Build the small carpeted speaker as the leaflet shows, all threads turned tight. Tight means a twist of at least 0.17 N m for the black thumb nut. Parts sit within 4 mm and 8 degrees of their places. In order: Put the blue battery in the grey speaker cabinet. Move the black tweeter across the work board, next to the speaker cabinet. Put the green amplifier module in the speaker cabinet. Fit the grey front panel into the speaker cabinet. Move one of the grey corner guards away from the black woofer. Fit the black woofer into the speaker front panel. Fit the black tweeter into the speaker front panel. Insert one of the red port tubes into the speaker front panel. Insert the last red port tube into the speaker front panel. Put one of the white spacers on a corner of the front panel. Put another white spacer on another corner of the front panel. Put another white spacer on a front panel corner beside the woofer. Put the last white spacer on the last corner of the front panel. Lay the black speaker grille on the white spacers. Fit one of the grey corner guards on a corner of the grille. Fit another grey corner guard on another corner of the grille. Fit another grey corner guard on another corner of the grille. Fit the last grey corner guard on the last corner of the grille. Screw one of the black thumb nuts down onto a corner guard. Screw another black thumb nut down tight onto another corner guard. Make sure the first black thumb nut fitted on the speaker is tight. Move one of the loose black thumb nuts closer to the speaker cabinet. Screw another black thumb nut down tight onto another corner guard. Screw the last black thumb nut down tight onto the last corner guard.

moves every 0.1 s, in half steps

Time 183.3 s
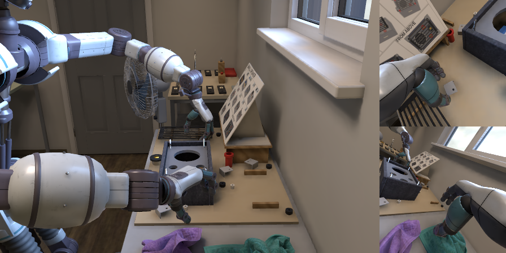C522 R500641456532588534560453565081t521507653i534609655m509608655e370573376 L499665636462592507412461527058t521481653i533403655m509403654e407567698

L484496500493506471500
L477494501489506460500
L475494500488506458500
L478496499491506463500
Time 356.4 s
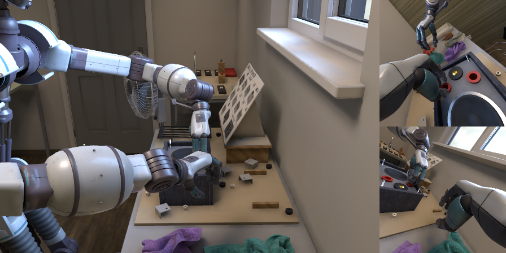C522 R507641478532588534560453565040t521527653i533588655m509588655e383582381 L503651544501600492489508599020t522461653i534421654m509421654e436594664

L500508500t499496500i500504500m500504500
L500508500t499496500i500504500m500504500
L500510500t500496500i500504500m500504500
L500512500t500495500i500504500m501504500
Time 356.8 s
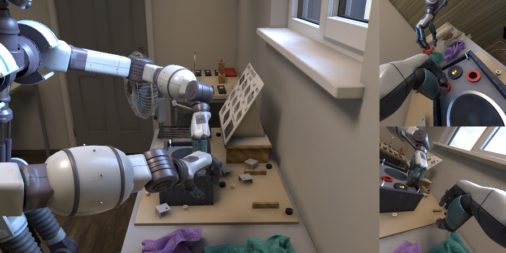C522 R507641478532588534560453565040t521527653i533588655m509588655e383582381 L503652545501600492489508599011t521457654i534426654m509426654e436595664

L499516498t500495500i500504500m501504500
L500518498t500497500i500505500m500504500
L500522498t500499499i500505500m500504500
L500524498i500505500m500505500
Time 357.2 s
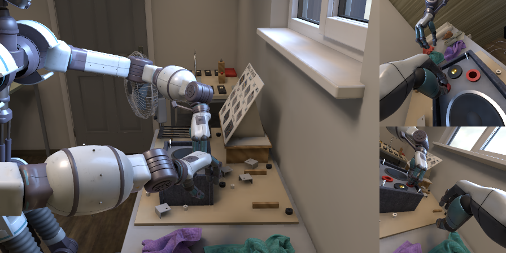C522 R507641478532588534560453565040t521527653i533588655m509588655e383582381 L503653545501600492488508599005t521456654i534430655m509431654e436595664

L499528498i500505499m500504500
Lt501492498i499502499m500500499
L500528502t502482495i498505497m499503497
L500528502t503474492i498509496m499506496
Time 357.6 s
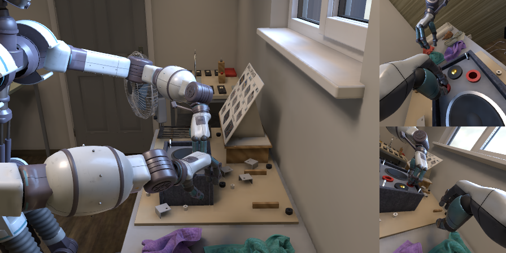C522 R506641478532588534560453565040t521527653i533588655m509588655e383582381 L503653544501600491488509599003t520457653i533432654m509434653e436595663

Lt504473491i498511496m499507497
hold
Lt504480492
Li499504498
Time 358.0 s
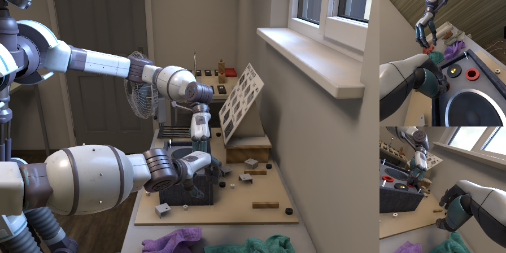C522 R506641478532588534560453565040t521527653i533588655m509588655e383582381 L503653545501600492488508599000t520451652i532439652m508438651e435595664

L500518494t503488495i500497500m500497500e500500498
L501512496t502504499i502486502m501486502
L500506498t501515501i503480503m501482503
L499498498t501517502i502481503m501483503
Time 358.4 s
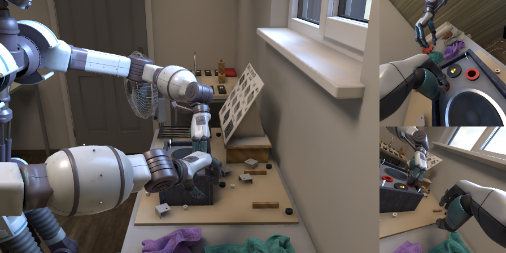C522 R507641478532588534560453565040t521527653i533588655m509588655e383582381 L503653545501600492488508599004t521454651i533431652m509427653e436594664

L498488501t500518502i501481503m500488502
L500476502t500509501i499487501
L501462502t500501500i499497500m500498500
L500458500i499503500m500501500
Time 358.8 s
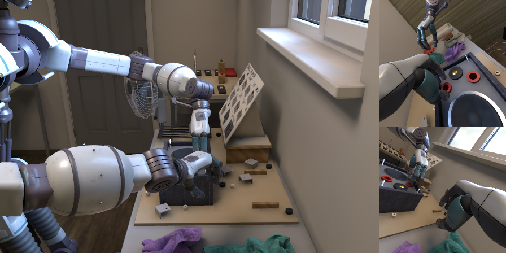C522 R507640478532588534560453565040t521527653i533588655m509588655e383582381 L503648545501600492489508599036t521470653i534412655m509415655e436593665

L500462500
L500472500i500503500
L500486500t500499500
hold
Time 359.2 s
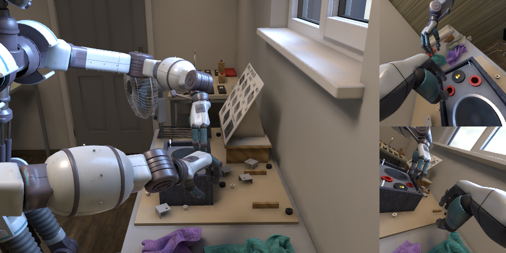C522 R507641478532588534560453565040t521527653i533588655m509588655e383582381 L503642545501600492489508599031t521468653i533417655m509417655e436590666

hold
hold
L527496500502498500500e511490488
L557490504e523486473
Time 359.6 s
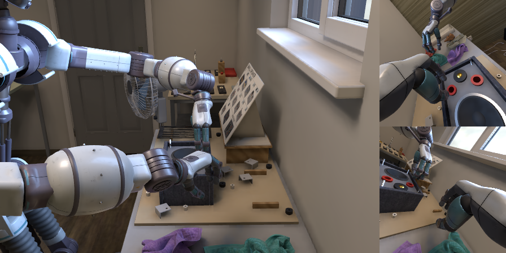C522 R507641478532588534560453565040t521527653i533588655m509588655e383582381 L506641546501600492488508599030t521467653i533417655m509417655e437589665

L583496504504498501500e531490456
L596516503506498501500e537500443
L592546502508496500500e534510438
L580570503508496500500e527520441
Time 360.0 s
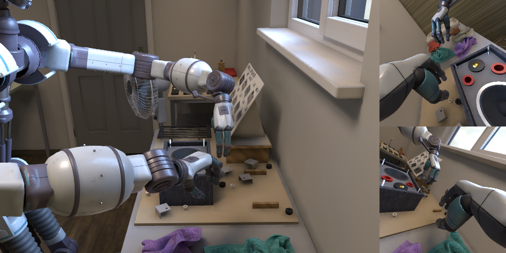C522 R507641478532588534560453565040t521527653i533588655m509588655e383582381 L525646547500600496486504599030t521467653i533417655m509417655e444589654

L559586502506496500500e517530449
L543590502506496500500e511534457
L526576502e506528468
L514554501503498497500
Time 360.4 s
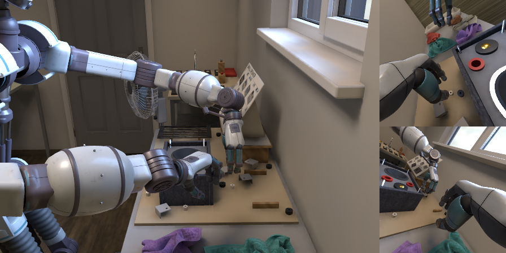C522 R507641478532588534560453565040t521527653i533588655m509588655e383582381 L533662548499600499484500599030t521467653i533417655m509417655e447595644

L506530500
L500516500
L500506500
hold
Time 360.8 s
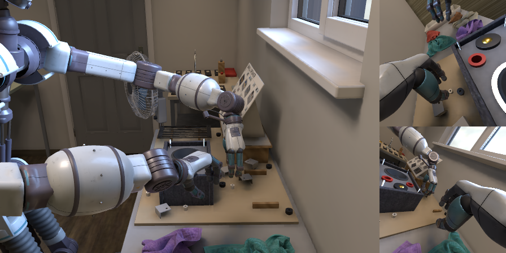C522 R507641478532588534560453565040t521527653i533588655m509588655e383582381 L534665548500600500483500599030t521467653i533417655m509417655e447597643

hold
hold
L500522502
L501542502
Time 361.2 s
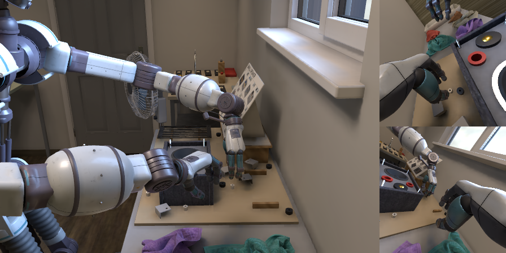C522 R507641478532588534560453565040t521527653i533588655m509588655e383582381 L534668548500600500483500599030t521467653i533417655m509417655e447598642

L500556502
L500552500
L500548500502500500500
L500540500
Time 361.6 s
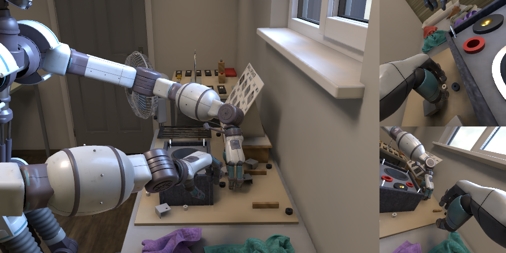C522 R507641478532588534560453565040t521527653i533588655m509588655e383582381 L534679548499600501483499599030t521467653i533417655m509417655e446603639

L500522500e500504492
Le500496498
hold
L500504500
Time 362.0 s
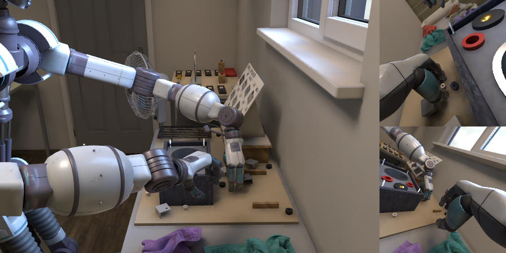C522 R507641478532588534560453565040t521527653i533588655m509588655e383582381 L534680548500600501484499599030t521467653i533417655m509417655e446604638

Lt500498500i500502500m500502500
L500502500500502500500t500495500i500505500m500505500
L500500500m500505500
L500500502t500495500i500506500m500505500
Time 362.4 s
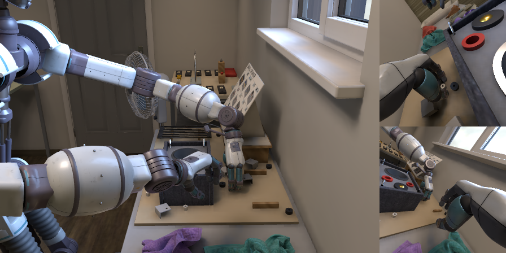C522 R507641478532588534560453565040t521527653i533588655m509588655e383582381 L534680548500600500484500599022t521464653i533421655m509421655e446604638

Lt500495500i500506500m500506500
Lt500495500i500506500m500506500
Lt500495500i500507500m500506500
Lt500495500i500507500m500506500
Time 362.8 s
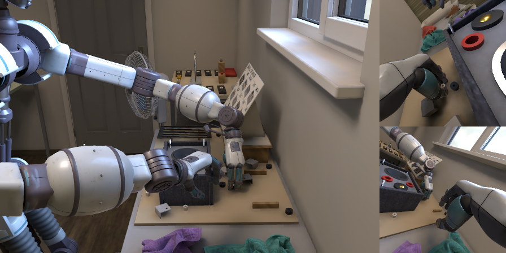C522 R507641478532588534560453565040t521527653i533588655m509588655e383582381 L534680548500600500484500599010t522458653i534427655m509429655e446604638

Lt500495500i500507500m500506500
Lt500499500i500508499m500506500
Lt500496498i499504498m500502498
Lt501491497i499504498m500502498
